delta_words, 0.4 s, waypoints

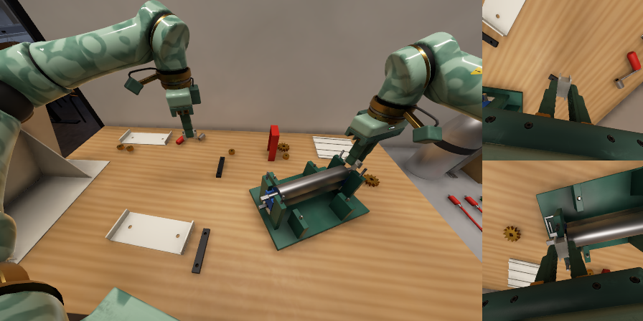R 294 286 297, 1 100 0, -94 1 -34, 19. L -144 253 374, -1 100 0, -28 0 96, 19. Base. Head 19 45. Camera 444, 0 70 71, 100 0 0

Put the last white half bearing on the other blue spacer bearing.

R right 0 tipaway 0 close 6 L right 105 near 73 tipnear 1 cw 41 close 6 B500500500 E499500
